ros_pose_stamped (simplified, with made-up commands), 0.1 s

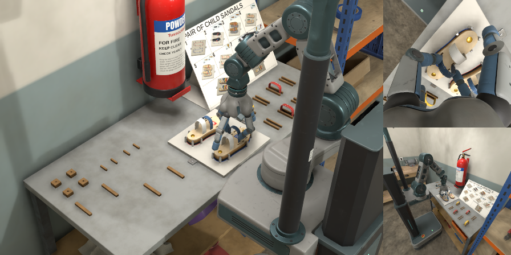R 341 -131 79, 0 0 -100, 100 0 0, 36, tips 0 -27 155, 97 0 156, 0 28 157, -98 0 156. Base. Camera -504 1022 1263, 52 -58 -63, -74 -67 0
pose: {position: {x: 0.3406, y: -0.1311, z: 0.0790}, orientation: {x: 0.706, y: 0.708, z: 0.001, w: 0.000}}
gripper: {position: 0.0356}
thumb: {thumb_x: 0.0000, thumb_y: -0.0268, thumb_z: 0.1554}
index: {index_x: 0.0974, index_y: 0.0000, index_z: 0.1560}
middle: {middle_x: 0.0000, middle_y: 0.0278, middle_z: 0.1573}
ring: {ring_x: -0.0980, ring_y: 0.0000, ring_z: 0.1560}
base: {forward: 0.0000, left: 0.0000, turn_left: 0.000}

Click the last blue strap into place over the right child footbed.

pose: {position: {x: 0.3408, y: -0.1313, z: 0.0771}, orientation: {x: 0.707, y: 0.707, z: 0.003, w: 0.002}}
gripper: {position: 0.0209}
thumb: {thumb_x: 0.0000, thumb_y: 0.0032, thumb_z: 0.1385}
index: {index_x: 0.0978, index_y: 0.0000, index_z: 0.1556}
middle: {middle_x: 0.0000, middle_y: -0.0212, middle_z: 0.1203}
ring: {ring_x: -0.0977, ring_y: 0.0000, ring_z: 0.1561}
